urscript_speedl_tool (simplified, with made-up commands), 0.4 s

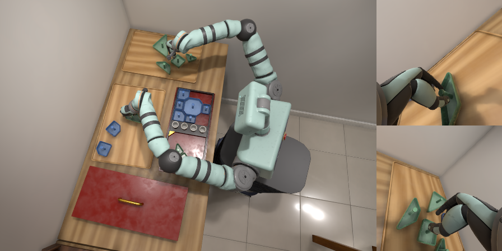R -61 850 674, 0 100 -1, -52 1 85, 13, tips 13 21 104, 13 57 106, 6 36 62. L -267 931 364, 0 100 -1, 100 0 8, 8, tips 13 -24 104, 13 -54 105, 5 -36 62. Base. Camera 978, 3 95 31, 100 -3 0

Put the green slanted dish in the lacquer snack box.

right: speedl(in_tool([0.000, 0.000, 0.000, 0.00, 0.00, 0.00]), a=5)
right: rq_move(213)
right: set_thumb([0.000, 0.000, 0.000])
right: set_index([0.000, 0.000, 0.000])
right: set_middle([0.000, 0.000, 0.000])
left: speedl(in_tool([0.001, -0.001, 0.011, 0.00, 0.00, 0.00]), a=5)
left: rq_move(255)
left: set_thumb([0.000, -0.013, 0.001])
left: set_index([0.002, 0.017, 0.001])
left: set_middle([0.000, -0.003, 0.000])
set_base([0.000, 0.000, 0.000])
